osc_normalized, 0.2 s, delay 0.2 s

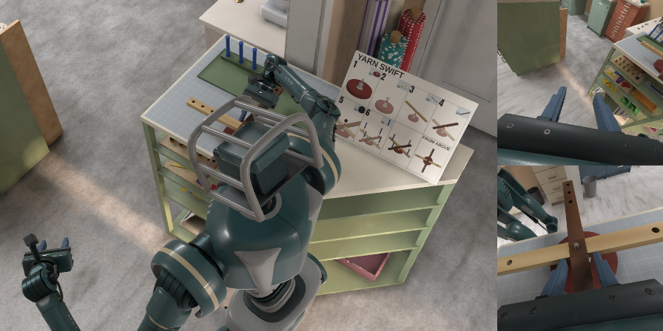R 431 -425 74, -10 76 -64, 99 13 0, 44. L 449 326 225, 64 -52 -56, -64 -77 -1, 46. Base. Camera -410 543 1598, 38 -44 -81, -75 -66 1

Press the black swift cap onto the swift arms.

[0.029, -0.098, 0.105, 0.005, -0.003, -0.187, 0.20, 0.000, 0.000, 0.000, 0.000, 0.000, 0.000, 0.16, 0.000, 0.000, 0.000]
